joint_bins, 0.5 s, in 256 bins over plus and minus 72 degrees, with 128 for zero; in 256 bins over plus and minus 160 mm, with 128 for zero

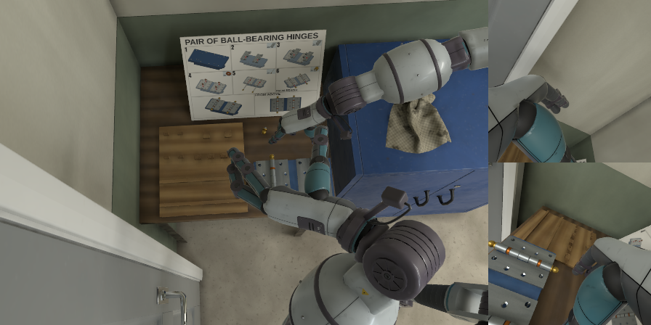R joints 50 77 -62 110 64 -34 26, 593 -391 95, -1 15 -99, 97 26 3, 81, tips 22 -13 152, 22 123 155, 8 55 93. L joints 80 0 -32 121 20 -111 116, 616 -146 707, 43 -82 -37, -85 -51 14, 119, tips 21 14 152, 30 -130 154, 6 -130 154. Torso joints 551. Base. Camera 602 88 1385, 8 -27 -96, -96 -29 0

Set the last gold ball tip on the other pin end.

134 122 129 114 175 119 57 127 128 138 129 128 117 128 128 128 128 128 128 128 128 128 128 128 255 128 128 128 128 128 128 128 128 128 128 128 128 128
